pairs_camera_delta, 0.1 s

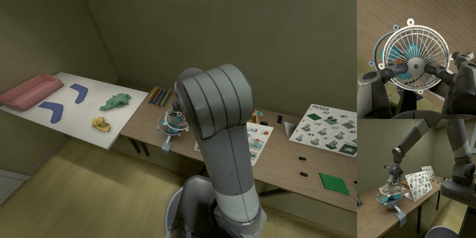R 7 -37 836, -7 39 92, 96 -23 17, 36, tips 0 -31 158, 30 96 176, 0 28 160, -30 108 170. Base. Camera 851, 0 -61 -79

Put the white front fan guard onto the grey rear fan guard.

position x=+0 y=+4 z=+7 rotation rx=-0.2 ry=+0.0 rz=+0.0 grip=-15 thumb thumb_x=+0 thumb_y=+13 thumb_z=-6 index index_x=+0 index_y=+0 index_z=+0 middle middle_x=+0 middle_y=-19 middle_z=-9 ring ring_x=+0 ring_y=-2 ring_z=+1 | base forward=+0 left=+0 turn_left=+0.0
